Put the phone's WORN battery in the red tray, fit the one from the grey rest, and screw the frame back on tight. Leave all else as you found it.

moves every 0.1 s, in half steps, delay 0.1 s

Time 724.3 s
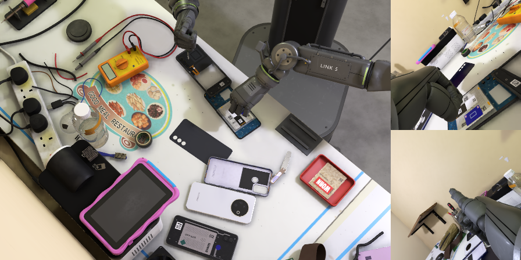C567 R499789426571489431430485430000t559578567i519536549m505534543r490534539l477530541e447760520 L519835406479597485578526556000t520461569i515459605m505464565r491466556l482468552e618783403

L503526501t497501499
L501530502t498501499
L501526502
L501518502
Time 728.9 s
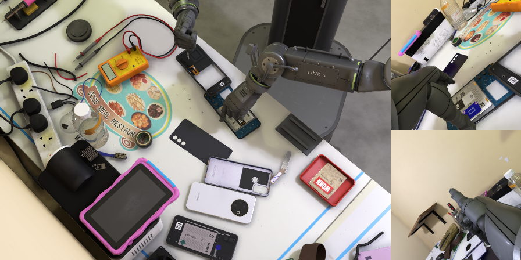C567 R499789426571489431430485430000t559578567i519536549m505534543r490534539l477530541e447760520 L519837406500600500581500558059t512510603i512415605m505463562r491466556l482467551e610776400

hold
L502502499t500495501i500505499
L502504499t500491500
L503508501t500492499i500505498
L501508502t500494496i500505494
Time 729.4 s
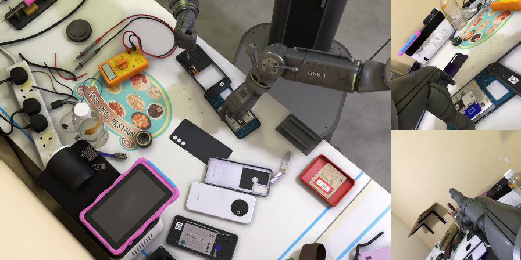C567 R499789426571489431430485430000t559578567i519536549m505534543r490534539l477530541e447760520 L519838406500600500581500558048t512502604i512420604m505463562r491466556l482467551e610777400

L501508502t500495494
L503506501t500494499i500504501l500500499
L503506501t501483498i502515498m500500498r500500498l500500498
L503508501t498500498i500500498m500500501r500500499l500500499
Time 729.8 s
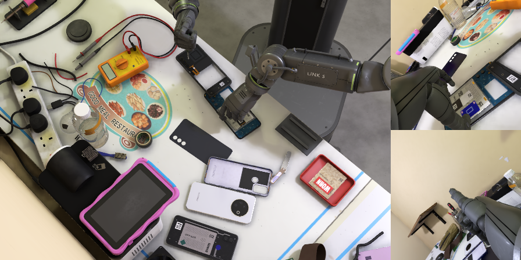C567 R499789426571489431430485430000t559578567i519536549m505534543r490534539l477530541e447760520 L519839406500600500581500558034t513493600i513429602m505463562r491466555l482467550e610778400

L503508501t499504497m500500501
L503508501t500508498r500500501l500500501
L503508501
L503506501
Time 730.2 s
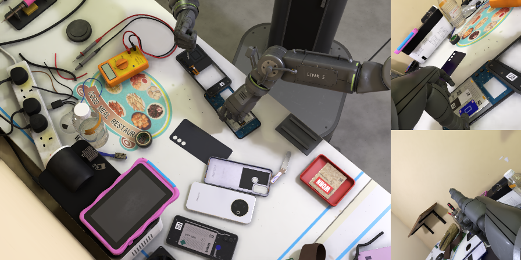C567 R499789426571489431430485430000t559578567i519536549m505534543r490534539l477530541e447760520 L519841406500600500581500558040t512497598i512425598m505463563r491466555l482467550e610778401

L503504501
Ll501500500
hold
hold
L501506502
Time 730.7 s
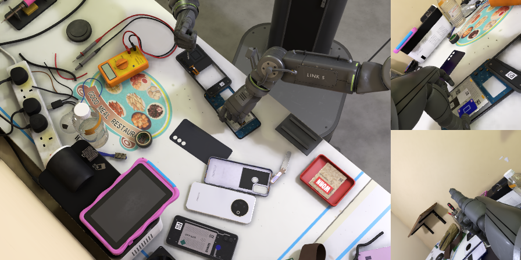C567 R499789426571489431430485430000t559578567i519536549m505534543r490534539l477530541e447760520 L519841406500600500581500558041t513497597i512425598m505463563r491466555l482467550e610779401

L501512502
L501514502
L502512499
L502508499
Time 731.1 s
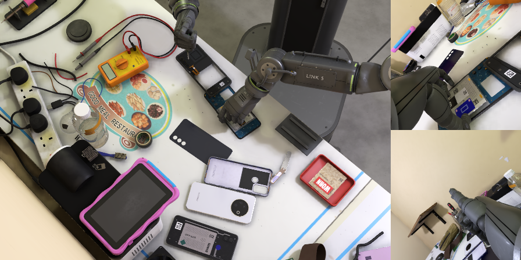C567 R499789426571489431430485430000t559578567i519536549m505534543r490534539l477530541e447760520 L519843406500600500581500558041t513497597i512425598m505463563r491466555l482467550e610780402

L503508501
hold
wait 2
L502508499
Li500503497
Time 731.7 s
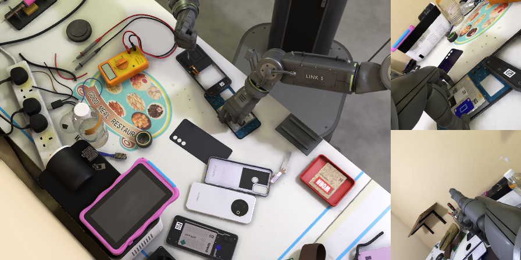C567 R499789426571489431430485430000t559578567i519536549m505534543r490534539l477530541e447760520 L519844406500600501581499558040t512497597i512425598m505463563r491466555l482467550e609780402

L502510499i500505494
L504512498t500499500i500502498
Lt501495500i501501502m500500499r500500499l500500499
L504512498t501493500i501502503m500500497r500500498l500500498
L502512499r500500497
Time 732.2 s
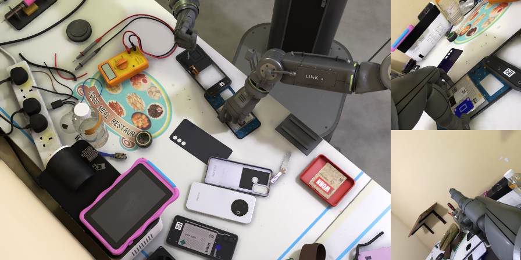C567 R499789426571489431430485430000t559578567i519536549m505534543r490534539l477530541e447760520 L519844406500600501581499558038t513496596i513428596m505463561r491466555l482467549e609780402

Lt500493499i500504500m500500497l500500498
Lm500500497r500500498l501500498
Lr500500498
Lm500500498l500499498
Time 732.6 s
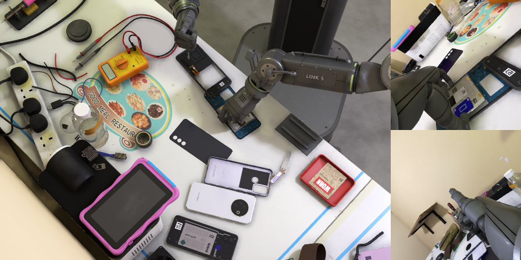C567 R499789426571489431430485430000t559578567i519536549m505534543r490534539l477530541e447760520 L519844406500600500581500558037t512496595i512428596m505463557r492466551l482467547e610780402

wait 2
L502508499t501493500i501504500m500500499r500499499
L502504499
L502502499
L502500499
L502496499
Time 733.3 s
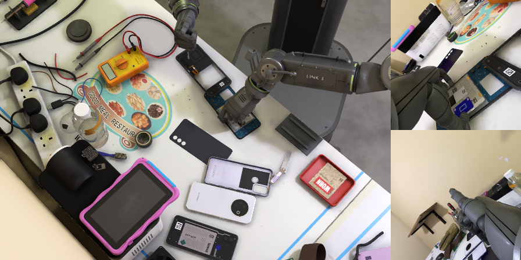C567 R499789426571489431430485430000t559578567i519536549m505534543r490534539l477530541e447760520 L519844406500600500581500558037t513495595i513429596m505463556r492465550l482466545e610780402

L503494501
L503492501
L503492501t500493499i500505499r500499499l500500499
Lt500493499i500507499m500500499r500499498
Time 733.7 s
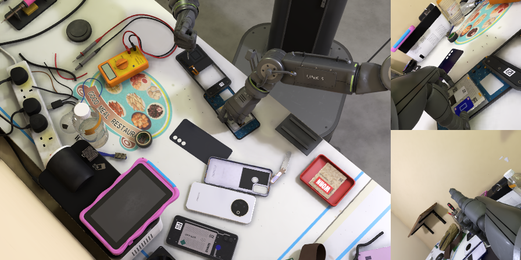C567 R499789426571489431430485430000t559578567i519536549m505534543r490534539l477530541e447760520 L519843406500600500581500558035t513493595i513429596m505463556r492465550l482466545e610780402

Lm500500498l500499498
Lr500499498
Lm500499498
hold
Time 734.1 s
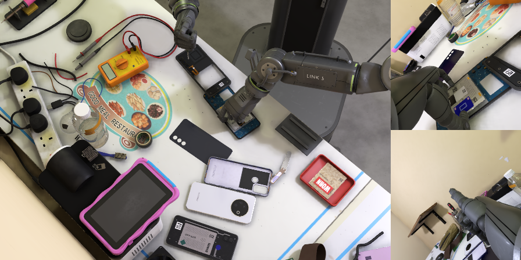C567 R499789426571489431430485430000t559578567i519536549m505534543r490534539l477530541e447760520 L519843406500600500581500558035t513493595i513429596m505462553r492464547l482465543e610780402

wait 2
L503502501
L503504501
L503504501
L501502502
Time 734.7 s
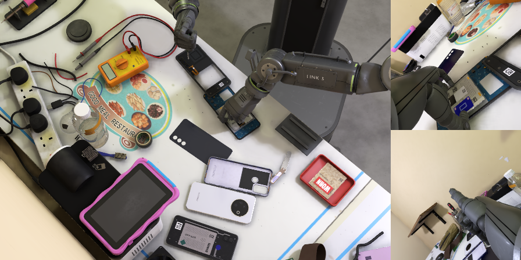C567 R499789426571489431430485430000t559578567i519536549m505534543r490534539l477530541e447760520 L519844406500600500581500558036t513493595i513429596m505462553r492464547l482465543e610780402

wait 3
L503498501t500496500i501503500
Lt500499500i500500501e496492495
L503496501t500501501i500499501
L503494501t500502502i500498502
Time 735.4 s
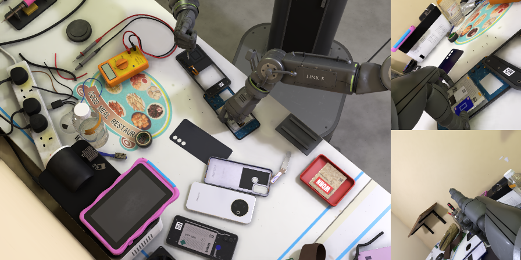C567 R499789426571489431430485430000t559578567i519536549m505534543r490534539l477530541e447760520 L519843406500600500581500558036t513494595i513428596m505462553r492464547l482465543e610780401

Lt500502503i500498503
L503494501t500502502i500498502m500500501r500501501l500500501
L503490501m500501505r500501504l500501503
L503484501i500499500m500501505
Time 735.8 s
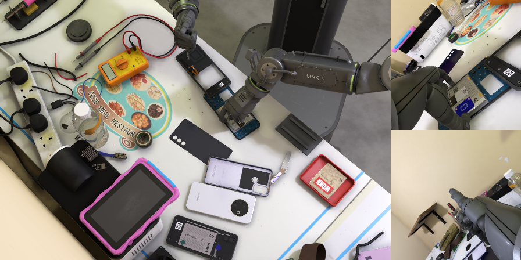C567 R499789426571489431430485430000t559578567i519536549m505534543r490534539l477530541e447760520 L519842406500600500581500558040t513496598i513426599m505463555r492465549l481465544e610779401

L503480501t500501500i500499500m500501506r500500503l501502504
L501480502i500499500m500500504r500500503l501501503
L501486502i500499500m500500503r500500502l501501502
Lm500500502r500500502l500500501
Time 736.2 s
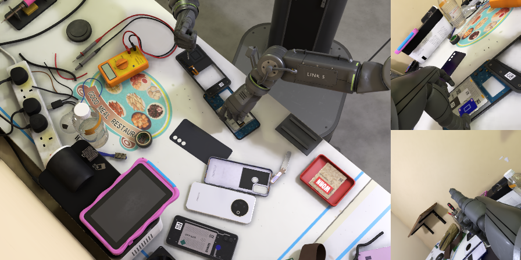C567 R499789426571489431430485430000t559578567i519536549m505534543r490534539l477530541e447760520 L519840406500600500581500558040t513497598i513425599m505463561r492465553l482467548e610778400

Ll500500501
Lm500500501l500500501
Lr500501501l500500501
hold
L491496519t500504505i500495506
L470490554497498499500t501510506i500492506r500501501
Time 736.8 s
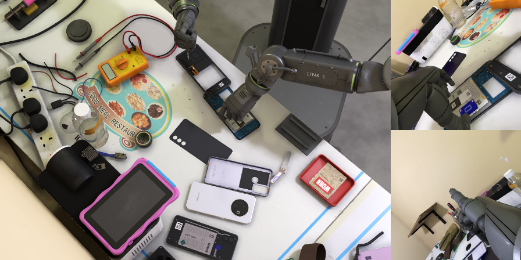C567 R499789426571489431430485430000t559578567i519536549m505534543r490534539l477530541e447760520 L519839406500600500581500558043t513498599i512422601m505463562r492466555l482467550e609778400

L451486586495496498500t502511504i501491503
L439482604495494498500t501508501i501493500e411520535
L437482609495494498500t499504499e405518542
L437482609495494498500e408528556
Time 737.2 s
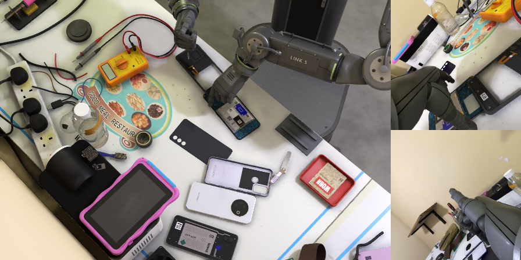C567 R499789426571489431430485430000t559578567i519536549m505534543r490534539l477530541e447760520 L509837422501600497579501561060t514510603i513411604m505463562r492467556l482467550e596781406

L451486590495496498500t499501500e431536557
L471490555
hold
hold
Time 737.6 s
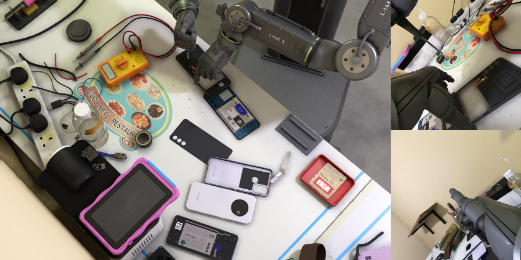C567 R499789426571489431430485430000t559578567i519536549m505534543r490534539l477530541e447760520 L503835433503600495578501562061t513511603i513411604m505463562r492467556l482467550e587786413

hold
hold
hold
Lm500500504
Li502500500m499499517r500502510l501501503
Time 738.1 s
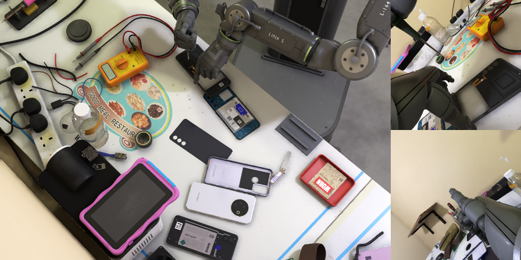C567 R499789426571489431430485430000t559578567i519536549m505534543r490534539l477530541e447760520 L503835434502600495578501562061t513511603i513411604m505464563r492467556l482467550e587786413

Li504500500m498481535r499494531l501499522
Lm498454537r497462545l498480539
Lm499455523r498447534l493451532
Lm500470507l493450513
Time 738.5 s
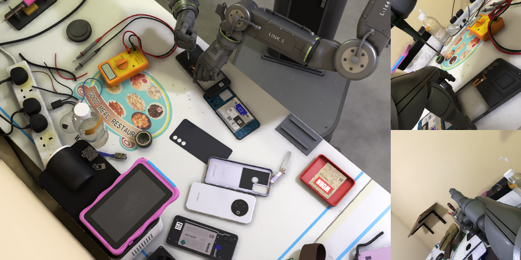C567 R499789426571489431430485430000t559578567i519536549m505534543r490534539l477530541e447760520 L503835433502600495578501562080t513511603i517411604m503425606r490435603l479447590e587786413

Lm500485500r500479500l497469498
Lr500489498l500488496
L503502501m500496499
L500516500501504502500l500496498e506518510
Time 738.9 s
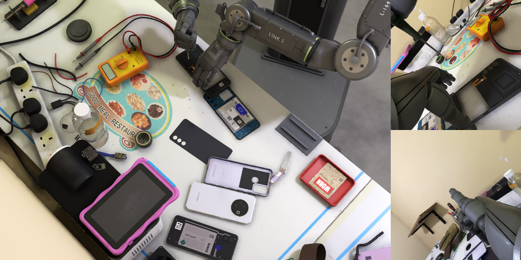C567 R499789426571489431430485430000t559578567i519536549m505534543r490534539l477530541e447760520 L503835433502600495578501562081t513511603i517411604m503411606r489411602l477415587e587786413

L497532499501506502500e510532520
L497536499500506500500e513536525
L498532501e510532524
L500524500e509526520
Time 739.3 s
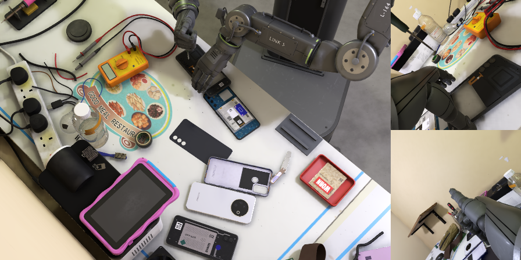C567 R499789426571489431430485430000t559578567i519536549m505534543r490534539l477530541e447760520 L502841433502600495580501560081t513511603i517411604m503410605r489410602l476412586e589791417

L501516502e507522517
L502508499
L503504501
hold
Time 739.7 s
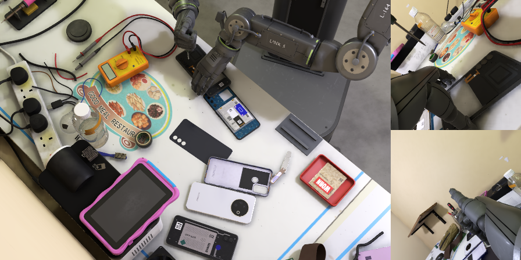C567 R499789426571489431430485430000t559578567i519536549m505534543r490534539l477530541e447760520 L502843433502600495580501560081t513511603i517411604m503410605r489410602l476412586e590794419

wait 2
Lt500495501i500510501m500506500r500505500l501504502
Lt500489501m500511500r500511500l501508504
Lt500492501i501508501m500506500r500510500
Lt500499500i501501500m500506500r500504500l500501501
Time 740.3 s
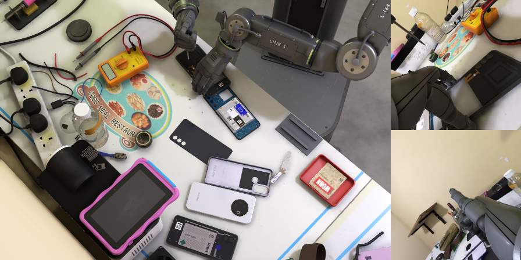C567 R499789426571489431430485430000t559578567i519536549m505534543r490534539l477530541e447760520 L502843433502600495580501560075t513506604i517418605m503417605r489418602l477418589e590794419

Lt499494501i500505501m500501500r500499500l500503501
Lt499488502i500507501r500501500l500504502
Lt500483502i499509501m500502500
Lm500502501
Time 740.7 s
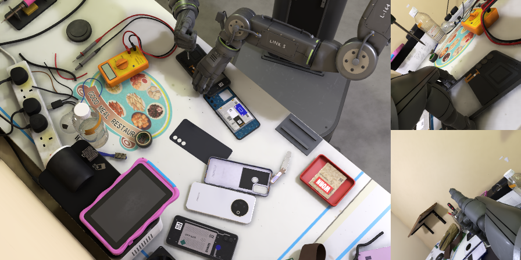C567 R499789426571489431430485430000t559578567i519536549m505534543r490534539l477530541e447760520 L502843433502600495580501560074t512505604i518419605m503418605r489418602l477423591e590794419

Lm500503501r500502500
Li500509501
Lr500503500
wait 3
L503498501
L503494501
L503490501
L503486501
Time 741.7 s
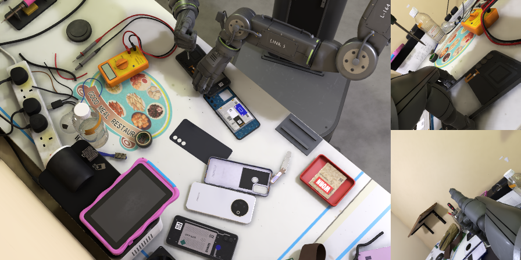C567 R499789426571489431430485430000t559578567i519536549m505534543r490534539l477530541e447760520 L502843433502600495580501560073t513505604i517419605m503418605r489419602l477423591e590794419

L503484501
L502482499
hold
hold
